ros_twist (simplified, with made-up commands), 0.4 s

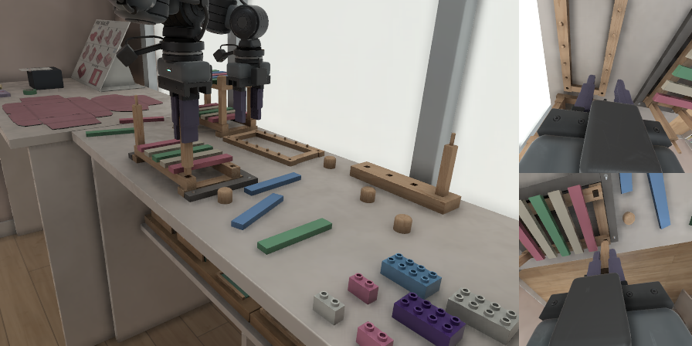R 183 -106 114, 0 0 -100, 0 -100 0, 15. L 431 52 82, 0 0 -100, -100 -8 0, 38. Base. Camera -133 -715 308, 58 73 -36, 79 -61 2

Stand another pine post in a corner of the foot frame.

right_twist: {linear: {x: 0.000, y: 0.000, z: -0.010}, angular: {x: 0.00, y: 0.00, z: 0.00}}
right_gripper: {position: 0.000}
left_twist: {linear: {x: 0.000, y: 0.000, z: 0.000}, angular: {x: 0.00, y: 0.00, z: 0.00}}
left_gripper: {position: 0.038}
cmd_vel: {linear: {x: 0.000, y: 0.000}, angular: {z: 0.000}}
